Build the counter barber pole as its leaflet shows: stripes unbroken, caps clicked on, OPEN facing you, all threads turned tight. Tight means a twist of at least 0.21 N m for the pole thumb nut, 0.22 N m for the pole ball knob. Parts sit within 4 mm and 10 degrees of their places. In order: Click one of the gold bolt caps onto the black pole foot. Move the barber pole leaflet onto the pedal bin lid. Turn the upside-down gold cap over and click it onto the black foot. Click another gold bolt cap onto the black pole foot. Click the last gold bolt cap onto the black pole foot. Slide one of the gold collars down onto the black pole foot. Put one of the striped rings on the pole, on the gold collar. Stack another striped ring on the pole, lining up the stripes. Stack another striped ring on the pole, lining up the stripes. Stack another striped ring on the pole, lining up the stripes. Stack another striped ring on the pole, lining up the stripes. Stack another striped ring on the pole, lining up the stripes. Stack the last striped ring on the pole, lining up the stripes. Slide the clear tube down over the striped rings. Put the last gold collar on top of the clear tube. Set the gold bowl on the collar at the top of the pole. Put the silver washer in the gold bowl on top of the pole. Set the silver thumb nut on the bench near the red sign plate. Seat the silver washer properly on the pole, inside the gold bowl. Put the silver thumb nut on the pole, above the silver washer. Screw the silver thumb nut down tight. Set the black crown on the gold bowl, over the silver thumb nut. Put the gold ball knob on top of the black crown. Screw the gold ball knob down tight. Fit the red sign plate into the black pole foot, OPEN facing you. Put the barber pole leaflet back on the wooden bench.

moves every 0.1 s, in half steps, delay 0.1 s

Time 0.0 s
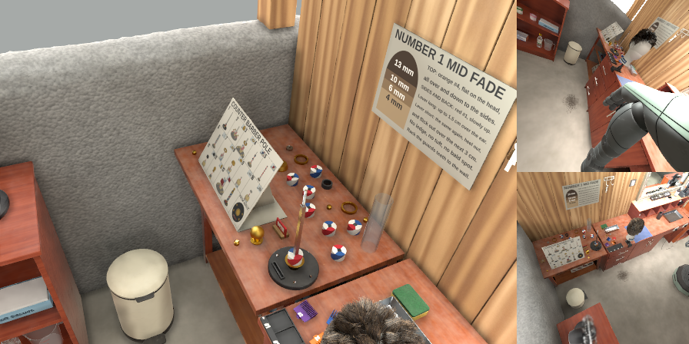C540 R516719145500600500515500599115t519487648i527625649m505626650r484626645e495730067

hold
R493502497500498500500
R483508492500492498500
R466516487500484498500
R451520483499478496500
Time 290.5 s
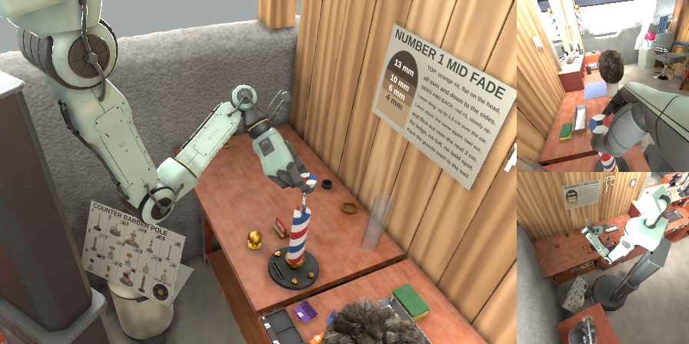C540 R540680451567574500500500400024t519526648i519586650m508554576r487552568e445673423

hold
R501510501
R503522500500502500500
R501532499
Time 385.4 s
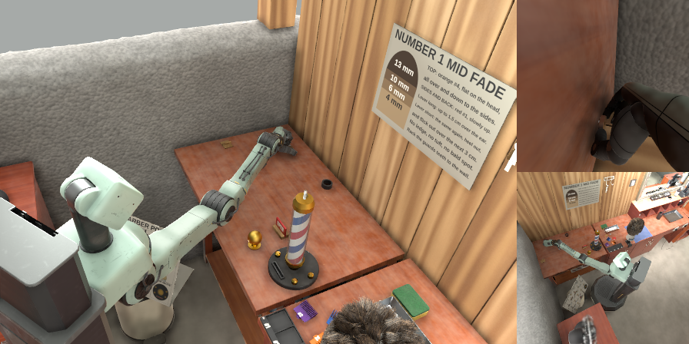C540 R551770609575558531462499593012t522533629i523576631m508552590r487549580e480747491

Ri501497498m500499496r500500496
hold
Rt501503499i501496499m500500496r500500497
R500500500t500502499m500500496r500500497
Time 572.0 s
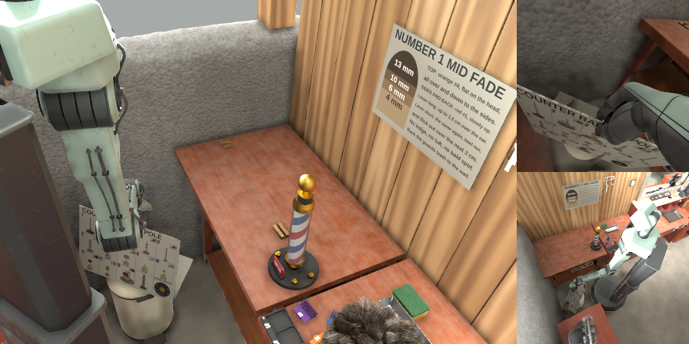C540 R394795511465592483537530588000t519548648i531563650m508565649r487552568e426698416

R487478468513500496500
R488470476509500497500
R493460487504498499500
R499454496
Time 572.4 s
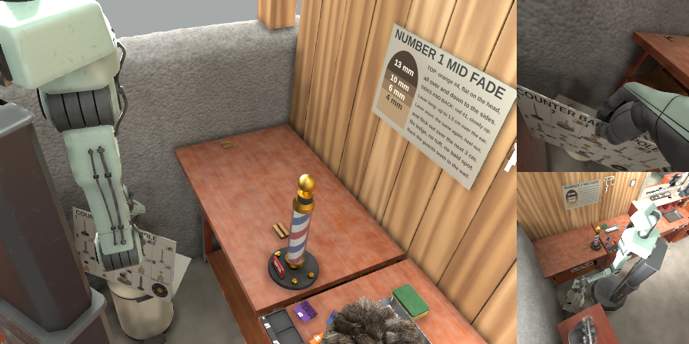C540 R392789506468594490538522590000t519548648i531563650m508565649r487552568e428699407

R500460500
R500472500
R500484500
hold
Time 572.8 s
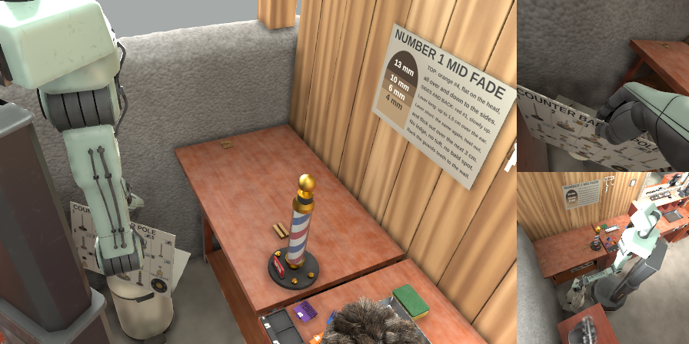C540 R392782506468594490537522590000t519548648i531563650m508565649r487552568e430699404

hold
hold
R500490500e500492500
R500474500e500476500
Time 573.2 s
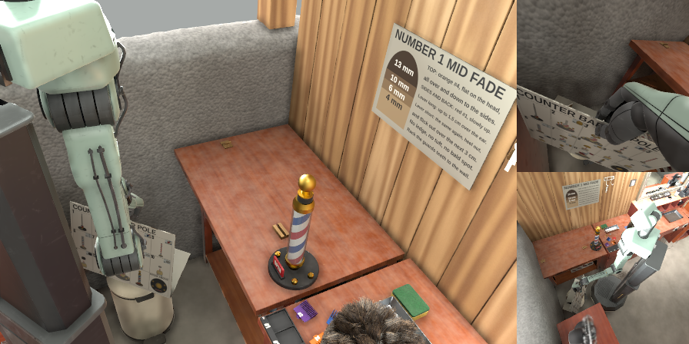C540 R392782506468594490537522590000t519548648i531563650m508565649r487552568e430699404

R500458500e500462500
R500450500e500458500
R500446500e501458499
R500452500e501458499
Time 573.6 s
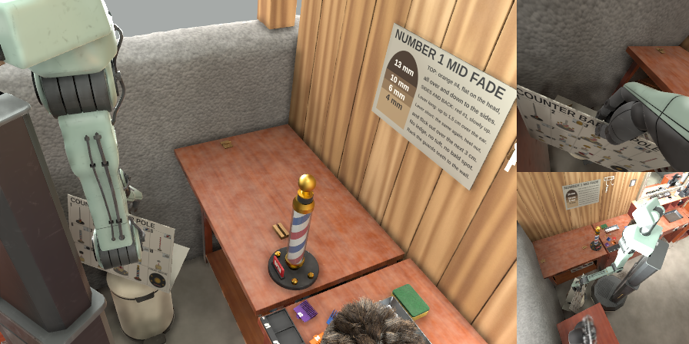C540 R392772506468594490537522590000t519548648i531563650m508565649r487552568e430692404

R500458500e500458500
R500458500t504523491i496487494e500458500
R500458500e500458500
R500468500e500458503
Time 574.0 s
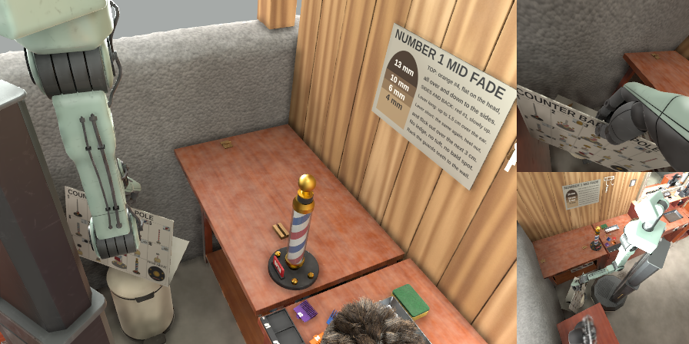C540 R392762506468594490537522590000t519548648i530563650m508565649r487552568e430682403

R500484500e498474504
hold
hold
hold
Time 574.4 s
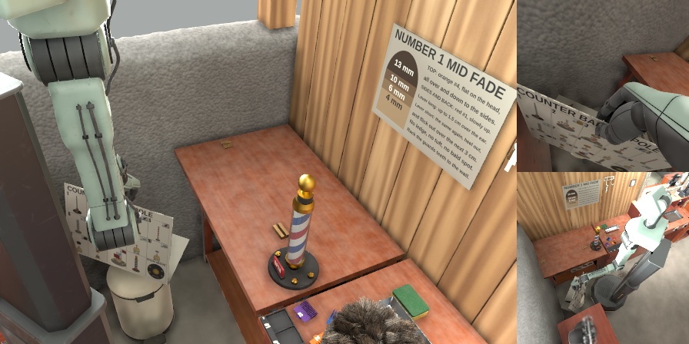C540 R392760506468594490537522590000t519548648i530563650m508565649r487552568e430677404

hold
R504486499500506500500
R510472499500512500500
R514454500500518500500
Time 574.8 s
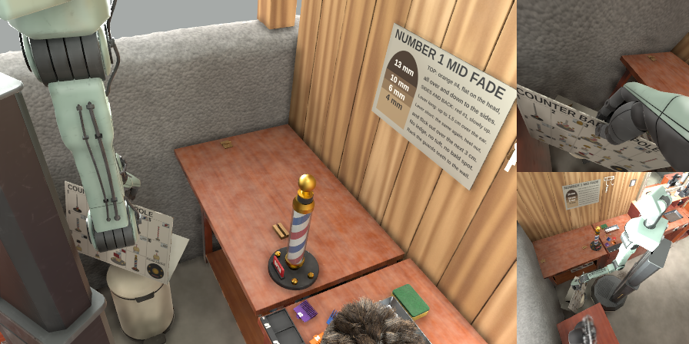C540 R393757506468594491541522588000t519548648i530563650m508565649r487552568e430677403

R520438501500526500500
R527426502500530500500
R534420504500534500500
R538418506497534500500
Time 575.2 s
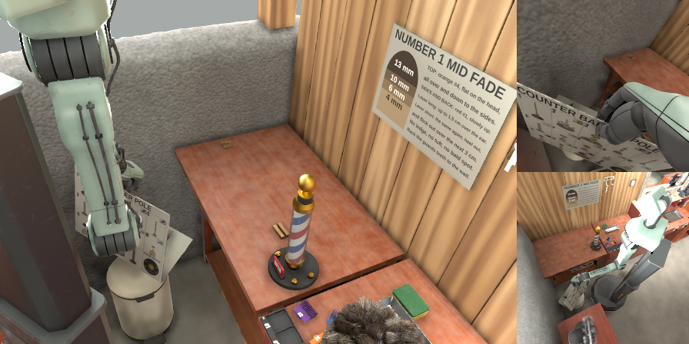C540 R398741507466594500560522577000t519548648i530563650m508565649r487552568e431677400

R541420509497532500500
R546422512499530499500
R552426515499530499500
R556430516500528500500
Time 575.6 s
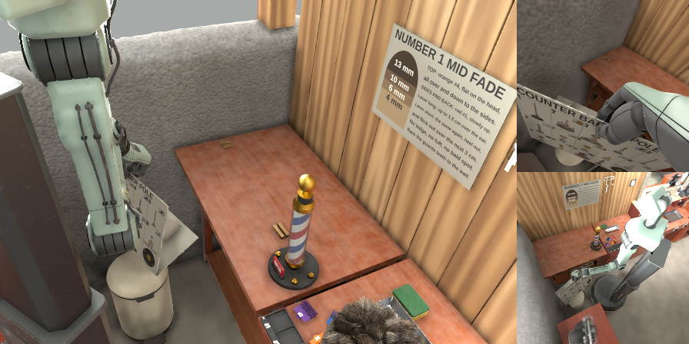C540 R408725509467594507576522561000t519548648i530563650m508565649r487552568e430677401

R560432518500526500500
R564438519499524499500
R569442524499520499500
R571448527499518499500
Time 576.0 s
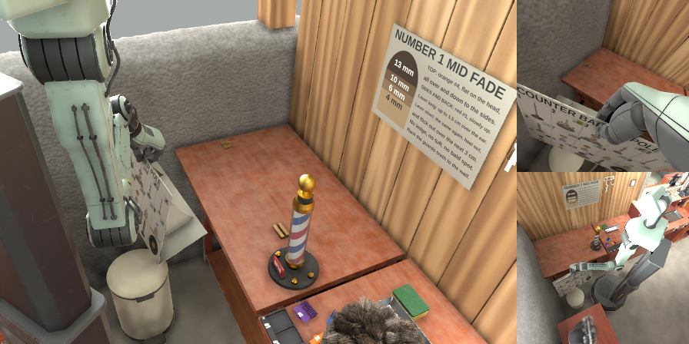C540 R422711514468594513586523546000t519548648i530563650m508565649r487552568e429677407

R574452527499516499500
R576456525500514500500
R577458527500512500500
R578460528499512499500
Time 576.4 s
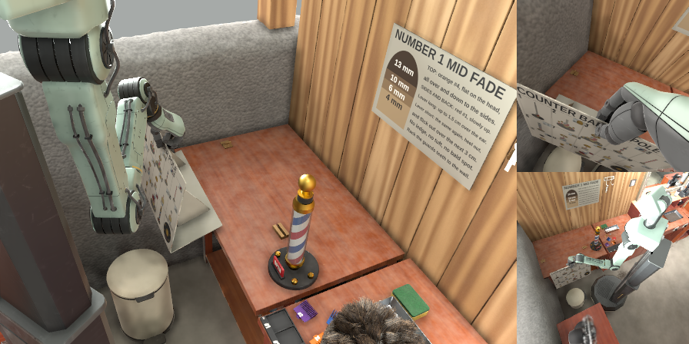C540 R439701520469594516590523537000t519548648i530563650m508565649r487552568e429676417

R578462528499512499500
R577464530501510499500
R577464530501508499500
R578464528500508497500
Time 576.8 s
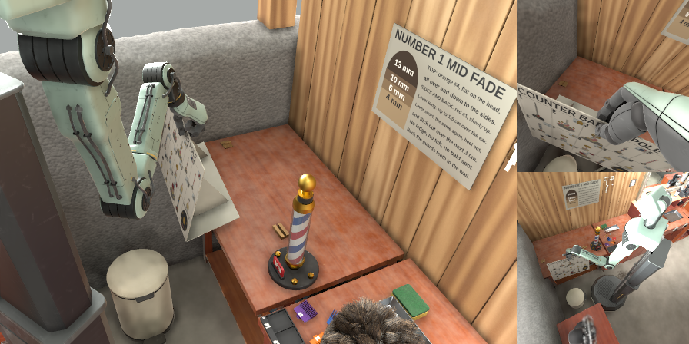C540 R456694526470594518593523530000t519548648i530563650m508565649r487552568e433674428

R580464530499506499500
R580466530500504500500
R580466530
R580468530501498499500
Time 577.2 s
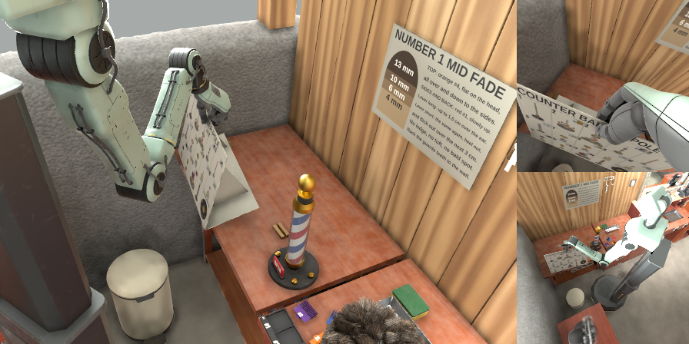C540 R472687532471594519593524527000t519548648i530563650m508565649r487552568e438671437

R577472530500494497500
R570488528501492499500
R559510522501492499500
R534534513501494499500
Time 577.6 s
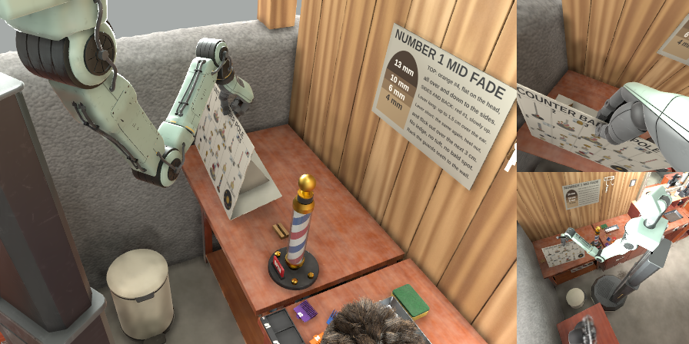C540 R488684539470594517592523531000t519548648i530563650m508565649r487552568e447667446

R510546505
R499544499
R497530497
R497516497
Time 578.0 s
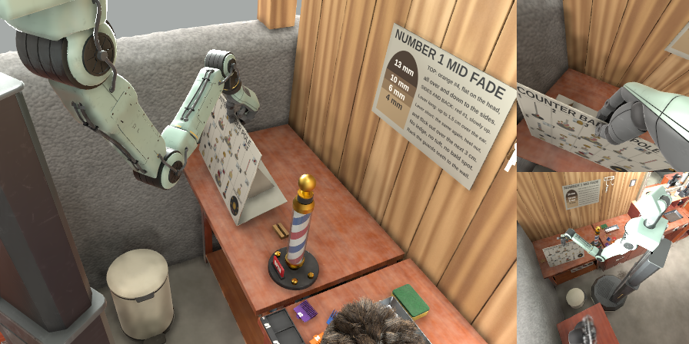C540 R491693540470594517591523533000t519548648i530563650m508565649r487552568e448667444

hold
hold
hold
R500498500
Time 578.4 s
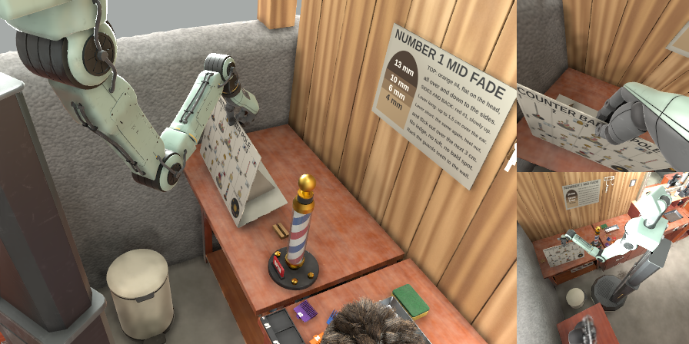C540 R491694540471594517592523533000t519548648i530563650m508565649r487552568e447668444

R500502500
R500506500
R500510500
R500508500
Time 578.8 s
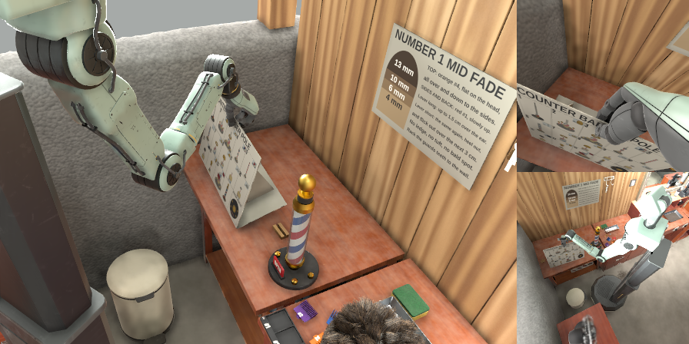C540 R491696540471594517592523533000t519548648i530563650m508565649r487552568e447668443

R500508500
R499508499
R499510499
R500510500
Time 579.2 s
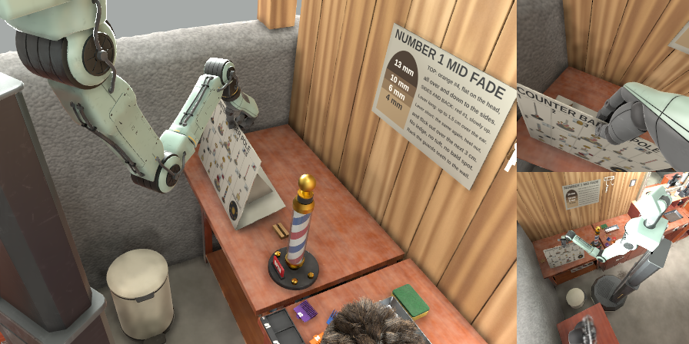C540 R491698540471594517592523533000t519548648i530563650m508565649r487552568e447668443

R500510500
R499510499
R499508499
R500508500
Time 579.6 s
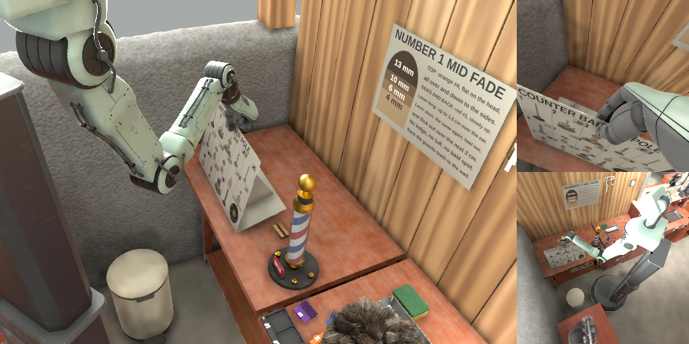C540 R491701540471594517592523533000t519548648i530564650m508565649r487552568e446668442

R500510500
R501510499
R499514499
R499498499
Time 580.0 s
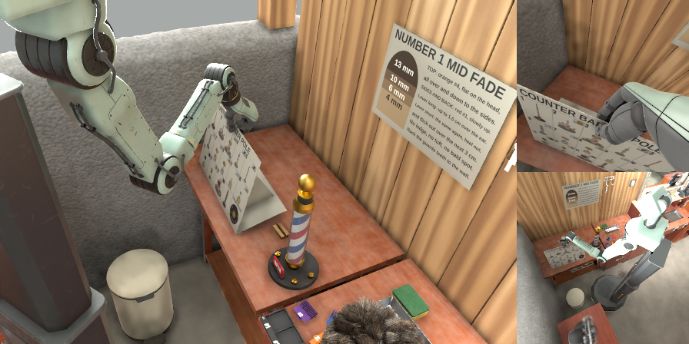C540 R491702540471594518592522533000t519548648i530564650m508565649r487552568e446668442

hold
hold
hold
hold
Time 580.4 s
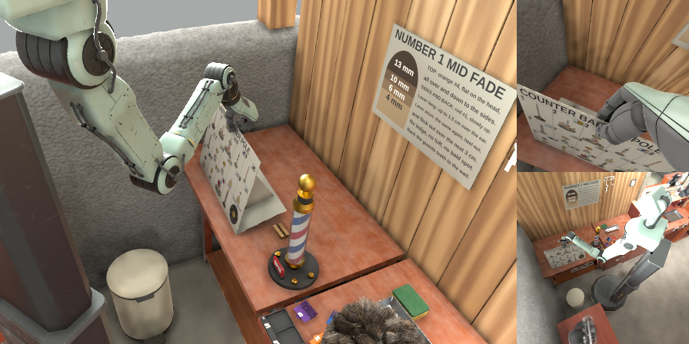C540 R491701540471594517592523533000t519548648i530564650m508565649r487552568e446668442

hold
R510500505498500504500
R522502509497500508500
R529504514495500513500
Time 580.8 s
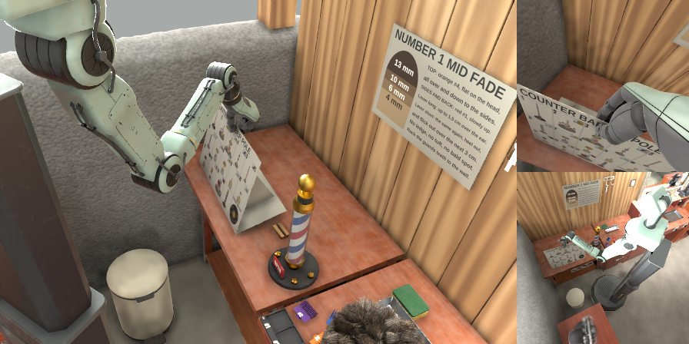C540 R492702541469594516591525533000t519548648i530564650m508565649r487552568e447668443

R533502515495500513500
R535504514495500513500
R532506514495500513500
R531508512495500513500
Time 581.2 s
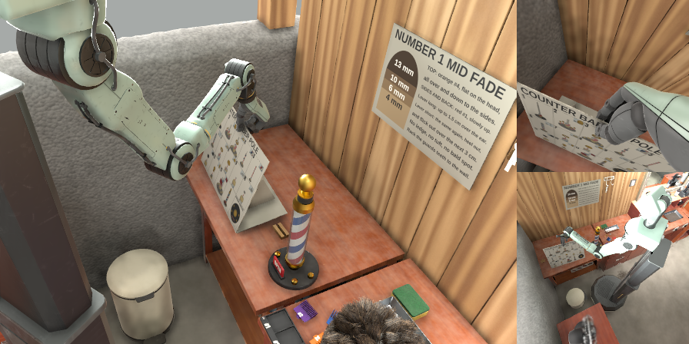C540 R499703544459591512588535532000t519548648i530564650m508565649r487552568e454663449

R528508512497500511500
R525508509498500510500
R522508509500500508500
R520508506498500507500
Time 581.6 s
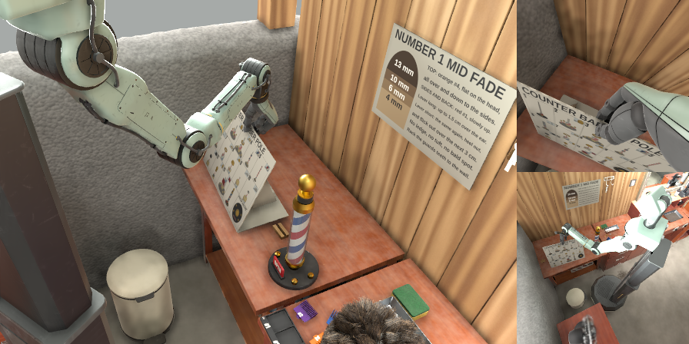C540 R504705546451587509584544531000t519548648i530564650m508565649r487552568e461658455

R517508506497500508500
R515508508498502507500
R515506505498502504500
R510502502
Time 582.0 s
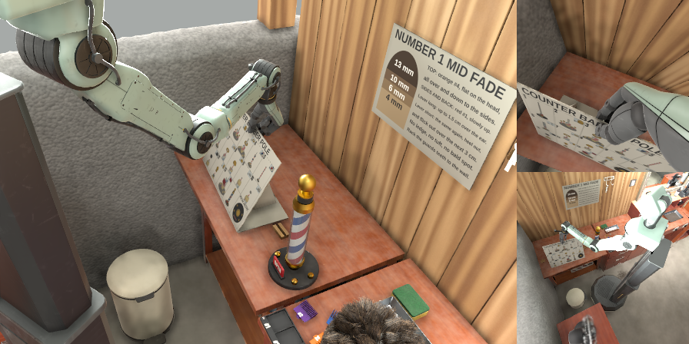C540 R508708548446584508582549530000t519548648i530564650m508565649r487552568e467653459

hold
hold
hold
hold
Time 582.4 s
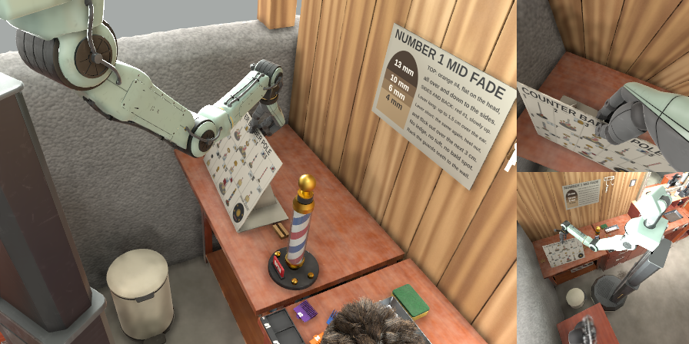C540 R509708548446584508582549529000t519548648i530564650m508565649r487552568e467653460

R500500500t502511496i499493497m500496498
Rt501500500i500499500m500499500
Rt500499500i500501500m500501500
hold
Rt500500499i499501500m500501500
Rt500499500m500501500
Rt500495500i500505500m500505500r500500501
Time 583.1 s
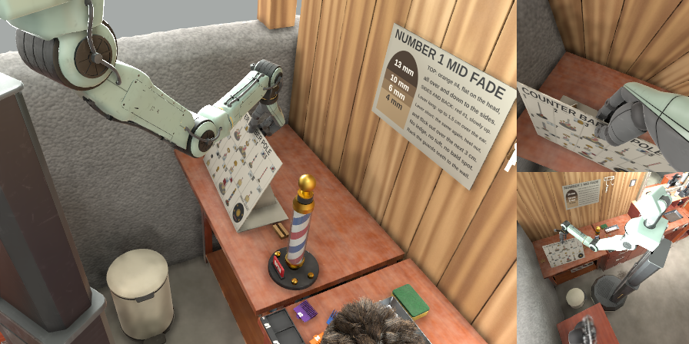C540 R509708548446584508582549529002t519546648i530566651m508567649r487552568e467653460

Rt500492500i501513500m500510500r500498505
Rt500490500i500512498m500515500r500497508
Rt500489500i500513498m500517499r500497508
Rt500491500i500507500m500509500r500499506
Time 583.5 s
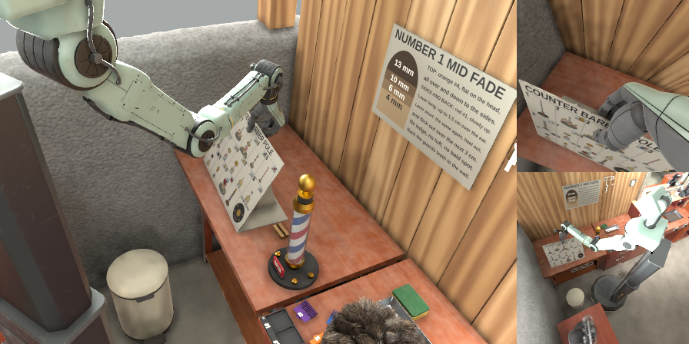C540 R509708548446584508582549529028t519535649i530580649m508583649r487549575e467653460

Rm500501501r500500504
Ri501500501m500497501
hold
R503492503t500496500i500503500m500502500
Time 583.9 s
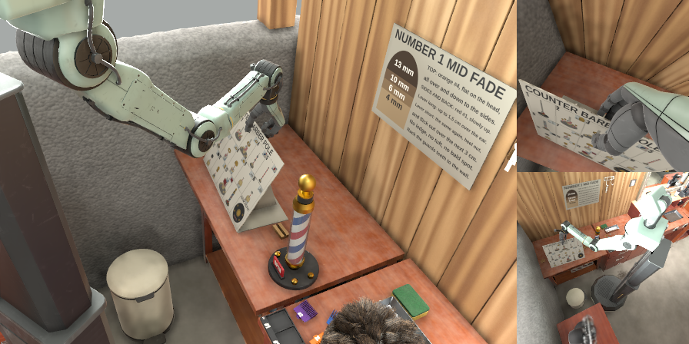C540 R509708548446584508582549529035t519530648i531584650m508584650r487549579e467653460

R511480506t500492500i500507500m500507500
R518468508
R522462509
R519462509
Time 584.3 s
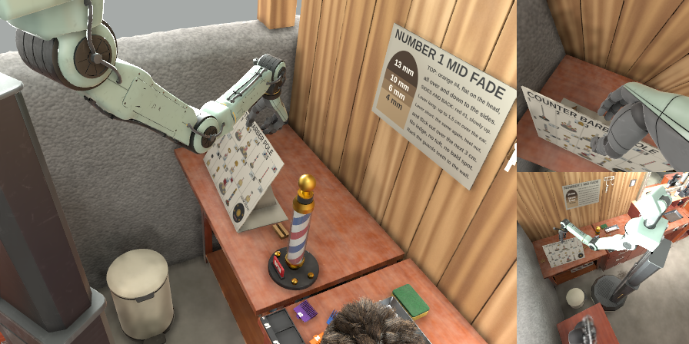C540 R511703549446584508582549529049t519522648i531590650m508590650r487549579e469651461

R515468508
R510482505
R504492502
R501498499499500501500
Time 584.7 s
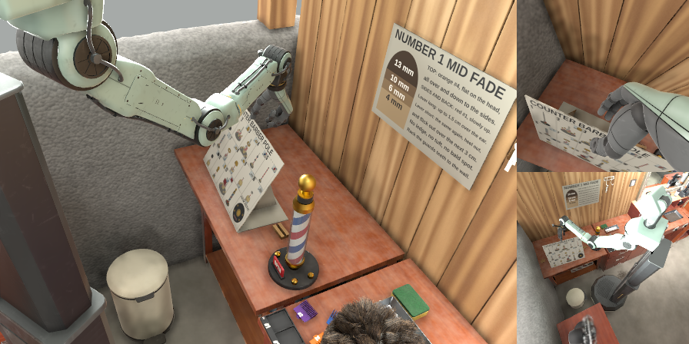C540 R514697551446584508582549529050t519522648i531591650m508591650r487549579e471647464

hold
R500500500
R500494500t500497500i500503500m500503500
R500480500t500493500i500507500m500506500
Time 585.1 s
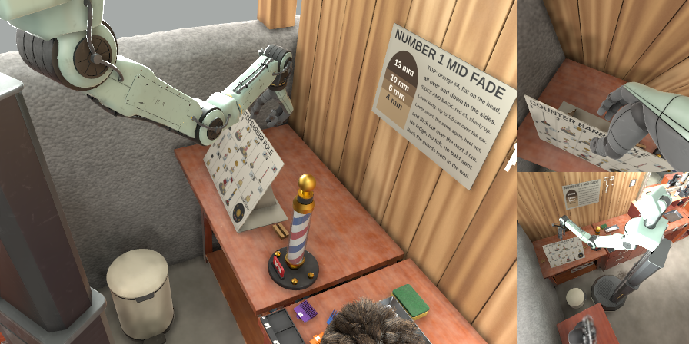C540 R515697550446584507582550529050t519522648i531591650m508591650r487549579e472646464

R499464499t501490500i500509500m500509500
R496452496t501490500i500509500m500509500
R491450484i500506500
R480456467t500497500
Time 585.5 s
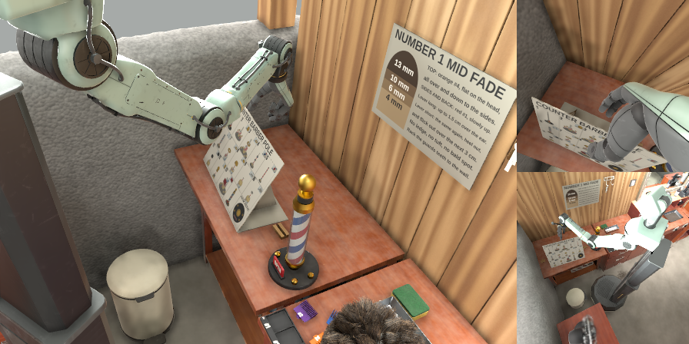C540 R514687549446584508582550529073t520510648i531602650m508602650r487549579e472647464

R472462452
R468462442
R469464444
R471470451
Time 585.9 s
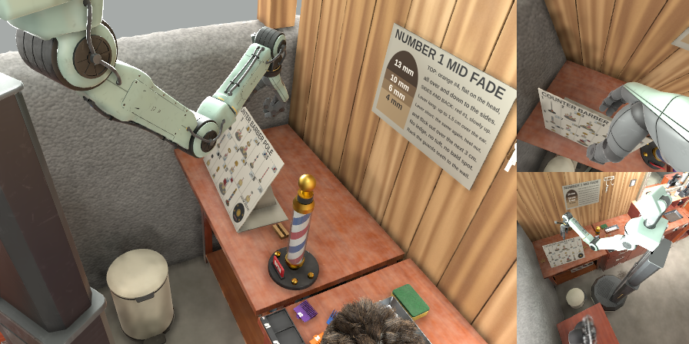C540 R508679539447584508582549529075t520509648i531603650m508603650r487549579e469652459

R477478461
R484484474
R489492485
hold
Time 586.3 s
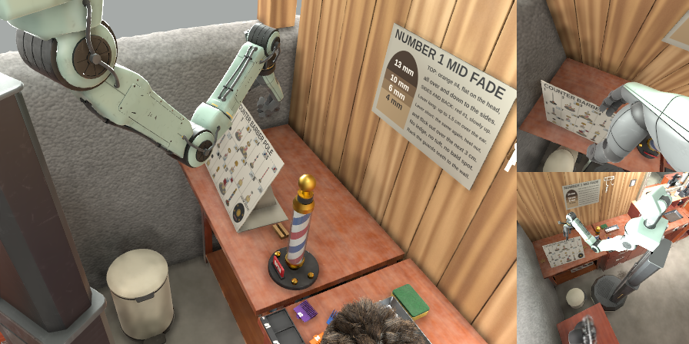C540 R503675531446584508582549529075t520509648i531603650m508603650r487549579e466656454

hold
hold
hold
hold
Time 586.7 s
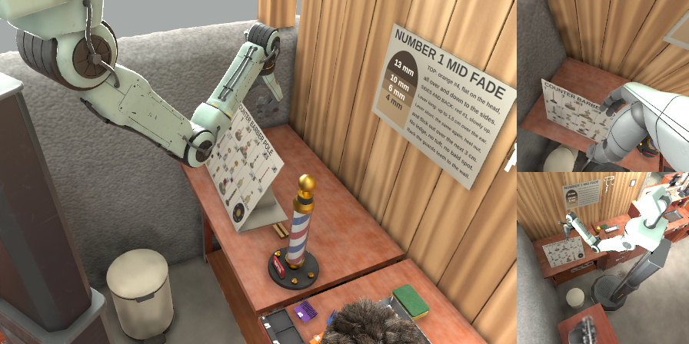C540 R503675531446584507582550529075t520509648i531603650m508603650r487549579e466656454

hold
hold
hold
hold
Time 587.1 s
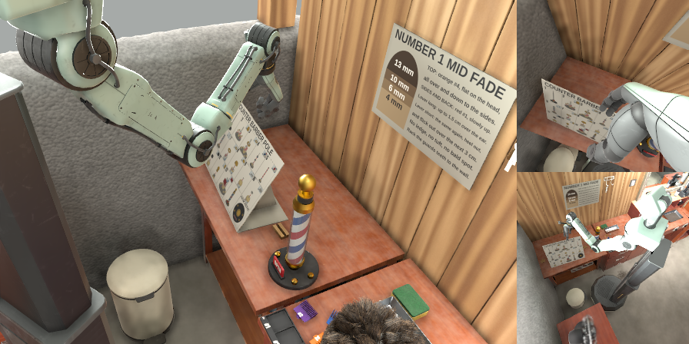C540 R503675531446584507582550529075t520509648i531603650m508603650r487549579e466656454

hold
hold
hold
hold
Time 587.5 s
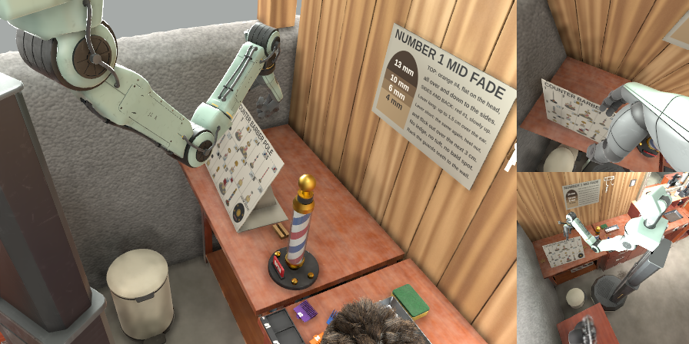C540 R503675531446584507582550529075t520509648i531603650m508603650r487549579e466656454

done
